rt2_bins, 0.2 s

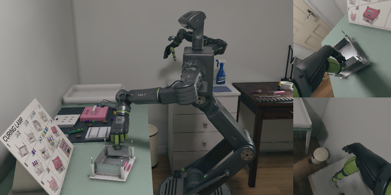R 220 -565 259, 2 -1 -100, 74 -67 2, 96, tips 15 -12 123, 21 106 124, 4 106 125, -13 107 122, -28 104 102. L 362 568 69, -3 4 -100, -3 -100 -4, 0, tips 15 -40 123, 24 -52 126, 6 -52 124, -10 -43 56, -22 -41 51. Base. Camera 52 1650 661, 15 -94 -31, -99 -15 -2

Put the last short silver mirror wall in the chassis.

0 128 128 128 128 128 128 0 128 128 128 128 128 128 128 128 128 128 128 128 128 128 128 128 128 124 128 128 128 255 128 128 128 128 128 128 128 128 128 128 128 128 128 128 128 128 128 128
